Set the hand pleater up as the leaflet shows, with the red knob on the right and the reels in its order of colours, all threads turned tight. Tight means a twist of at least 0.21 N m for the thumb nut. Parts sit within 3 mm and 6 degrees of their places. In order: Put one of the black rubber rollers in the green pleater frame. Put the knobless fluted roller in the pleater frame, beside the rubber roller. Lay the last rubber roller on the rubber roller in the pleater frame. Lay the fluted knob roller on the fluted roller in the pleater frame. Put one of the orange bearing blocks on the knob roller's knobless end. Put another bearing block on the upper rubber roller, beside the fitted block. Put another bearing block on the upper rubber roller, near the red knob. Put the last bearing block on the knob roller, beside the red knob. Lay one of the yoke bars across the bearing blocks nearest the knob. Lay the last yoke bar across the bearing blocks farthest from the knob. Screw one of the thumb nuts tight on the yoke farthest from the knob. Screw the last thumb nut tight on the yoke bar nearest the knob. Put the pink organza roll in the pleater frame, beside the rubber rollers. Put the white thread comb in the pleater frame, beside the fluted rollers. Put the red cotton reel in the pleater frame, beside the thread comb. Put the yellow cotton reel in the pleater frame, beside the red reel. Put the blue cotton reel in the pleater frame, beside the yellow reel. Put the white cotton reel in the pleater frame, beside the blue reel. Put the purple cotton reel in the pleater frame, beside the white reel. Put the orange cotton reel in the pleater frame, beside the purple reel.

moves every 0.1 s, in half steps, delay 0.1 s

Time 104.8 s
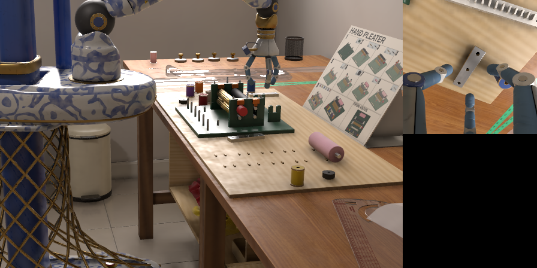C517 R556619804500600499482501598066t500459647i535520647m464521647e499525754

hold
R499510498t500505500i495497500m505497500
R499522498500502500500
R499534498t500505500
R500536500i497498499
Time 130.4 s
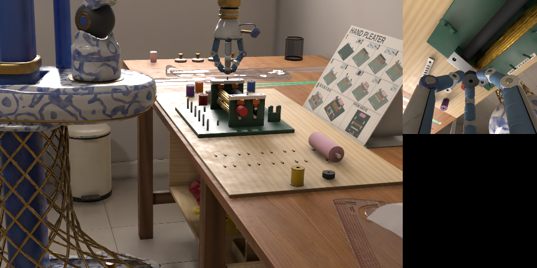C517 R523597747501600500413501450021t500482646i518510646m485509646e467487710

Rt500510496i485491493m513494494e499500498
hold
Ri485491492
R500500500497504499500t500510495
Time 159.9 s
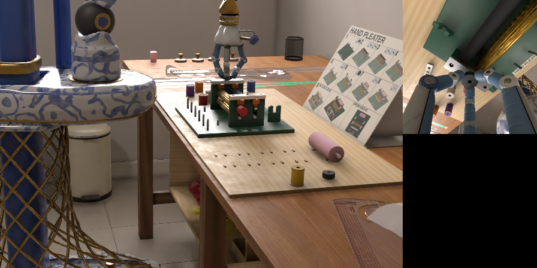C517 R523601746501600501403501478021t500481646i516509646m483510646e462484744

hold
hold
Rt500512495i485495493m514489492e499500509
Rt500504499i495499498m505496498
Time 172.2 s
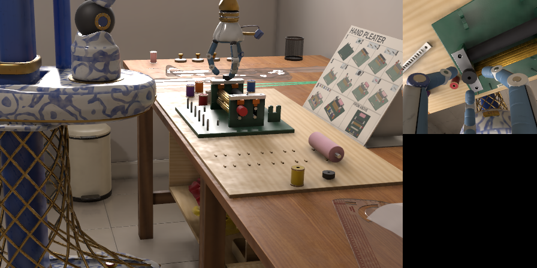C517 R523597746501600500435500424048t500468646i528516647m472516646e460483742

R500476500
R500488500
hold
hold
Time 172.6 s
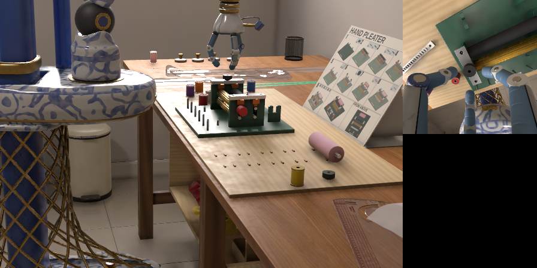C517 R523592746501600500435500424048t500468646i528516647m472516646e457481741

hold
B501496500
B504485500
B507470499
B510457499
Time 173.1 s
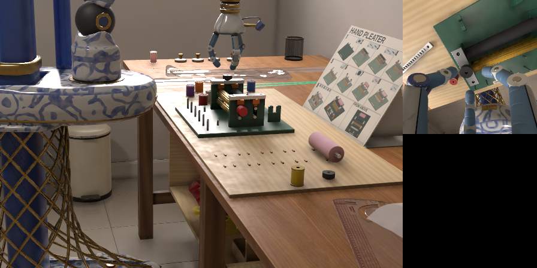C517 R524592741501600499435500424048t500468646i528516647m472516646e458482735

B513448499
B514444499
B514445499
B512451499
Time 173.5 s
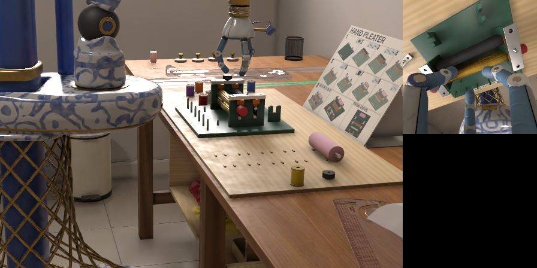C517 R530592721500600500435500424048t500468646i528516647m472516646e463482718

B509462499
B505477500
hold
hold
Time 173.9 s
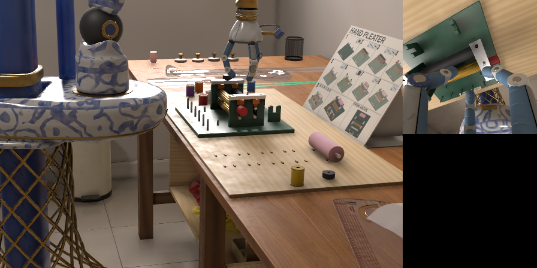C517 R533592707500600500435500424048t500468646i528516647m472516646e467482702

hold
hold
hold
hold
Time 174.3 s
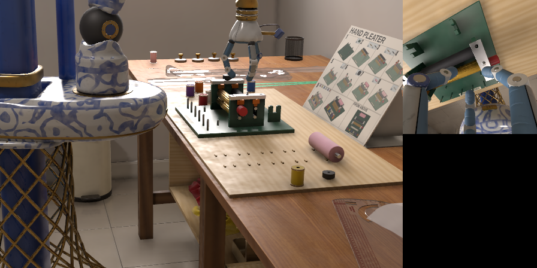C517 R533592707501600500435500424048t500468646i528516647m472516646e467482702

hold
hold
R502492495500486500500t500498500i502501500m498501500
R507484485500470500500
R518482460500446500500
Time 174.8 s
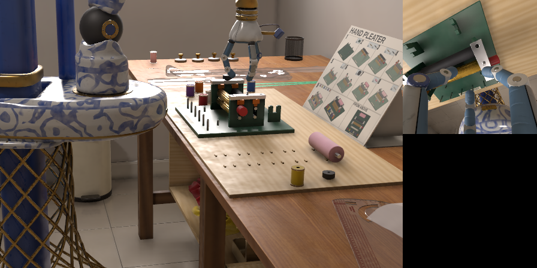C517 R533592707501600500438500422048t500468646i528516647m472516646e467481701

R528488433500428500500
R537498411500420500500
R543506403500418500500
R544512398500420500500
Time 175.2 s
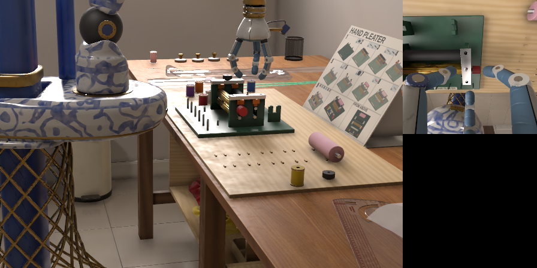C517 R540589692501600500486500401052t500466646i529517647m470517646e472483695

R544516398500422500500
R543520397499424498500
R544522398499426498500
R544524398499428498500
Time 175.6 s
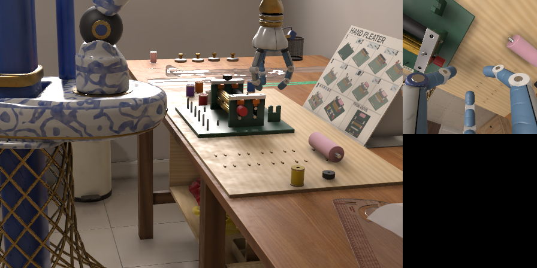C517 R547592673500600500534500406052t500466646i530517647m470517646e480486689

R544524400499430498500
R542526401499430498500
R542528401497430499500
R542530399497428499500
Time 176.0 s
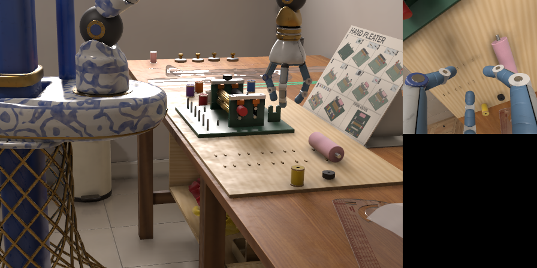C517 R557598653500600500576500435052t500466646i530517647m470517646e490494677

R544532400499428498500
R542534401499428498500
R543536403499428498500
R544540405499426498500
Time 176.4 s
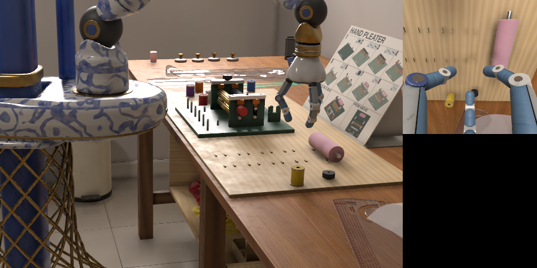C517 R566605629500600500599500487052t500466646i530517647m470517646e500510658

R542544407499422498500
R537548416499422498500
R531548430499426498500
R522540454499442496500
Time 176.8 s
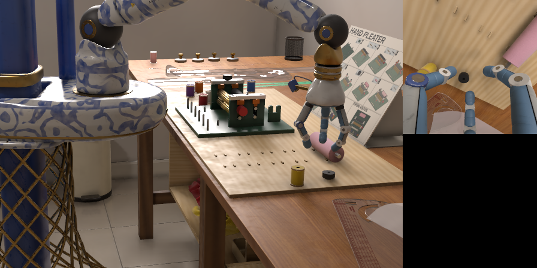C517 R573613612500600501594500535052t500466646i530517647m470517646e504526648

R513528476497460497500
R506512494497480499500
hold
R501500502
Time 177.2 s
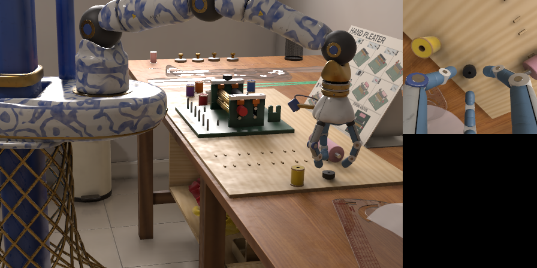C517 R576619606500600500579500562052t500466646i530517647m470517646e506537643

hold
R500500500
hold
hold
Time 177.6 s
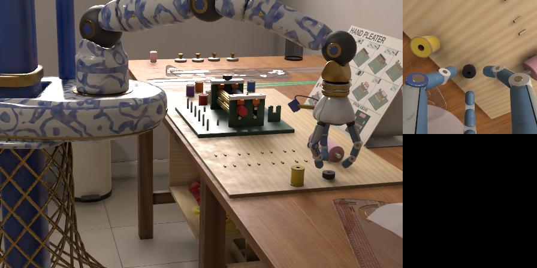C517 R576619606500600500579500562052t500466646i530517647m470517646e506537643

R498514501t500502500i497499500m502499500
R498528501t500504500i495498500m504498500
R499534498
R499530498t500504500i495497500m504498500
